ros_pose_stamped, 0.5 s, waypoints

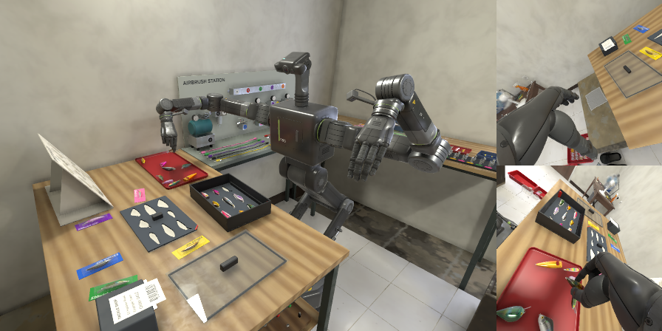R 484 -425 150, 3 -1 -100, 27 96 -1, 4, tips 15 33 124, 16 59 125, 6 45 63, -10 43 56, -22 42 51. L 350 490 331, 0 0 -100, -98 -17 0, 96, tips 15 12 123, 21 -106 124, 4 -106 125, -13 -107 122, -28 -104 102. Base. Camera 995 800 625, -58 -71 -41, -77 63 0
right_pose: {position: {x: 0.4837, y: -0.4253, z: 0.1499}, orientation: {x: 0.136, y: 0.991, z: -0.005, w: 0.017}}
right_gripper: {position: 0.0038}
right_thumb: {thumb_x: 0.0152, thumb_y: 0.0329, thumb_z: 0.1239}
right_index: {index_x: 0.0157, index_y: 0.0587, index_z: 0.1255}
right_middle: {middle_x: 0.0064, middle_y: 0.0447, middle_z: 0.0630}
right_ring: {ring_x: -0.0104, ring_y: 0.0425, ring_z: 0.0557}
right_little: {little_x: -0.0219, little_y: 0.0416, little_z: 0.0506}
left_pose: {position: {x: 0.3503, y: 0.4901, z: 0.3308}, orientation: {x: -0.766, y: 0.643, z: -0.001, w: 0.001}}
left_gripper: {position: 0.0960}
left_thumb: {thumb_x: 0.0151, thumb_y: 0.0120, thumb_z: 0.1231}
left_index: {index_x: 0.0211, index_y: -0.1057, index_z: 0.1242}
left_middle: {middle_x: 0.0040, middle_y: -0.1062, middle_z: 0.1253}
left_ring: {ring_x: -0.0125, ring_y: -0.1069, ring_z: 0.1216}
left_little: {little_x: -0.0281, little_y: -0.1044, little_z: 0.1022}
base: {forward: 0.0000, left: 0.0000, turn_left: 0.000}

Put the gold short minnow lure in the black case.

right_pose: {position: {x: 0.4487, y: -0.3274, z: 0.1481}, orientation: {x: -0.225, y: 0.974, z: 0.005, w: 0.024}}
right_gripper: {position: 0.0000}
right_thumb: {thumb_x: 0.0160, thumb_y: 0.0410, thumb_z: 0.1217}
right_index: {index_x: 0.0169, index_y: 0.0507, index_z: 0.1223}
right_middle: {middle_x: 0.0063, middle_y: 0.0448, middle_z: 0.0631}
right_ring: {ring_x: -0.0101, ring_y: 0.0424, ring_z: 0.0558}
right_little: {little_x: -0.0215, little_y: 0.0416, little_z: 0.0505}
left_pose: {position: {x: 0.3506, y: 0.4906, z: 0.3301}, orientation: {x: -0.766, y: 0.643, z: -0.001, w: 0.000}}
base: {forward: 0.0000, left: 0.0001, turn_left: 0.000}
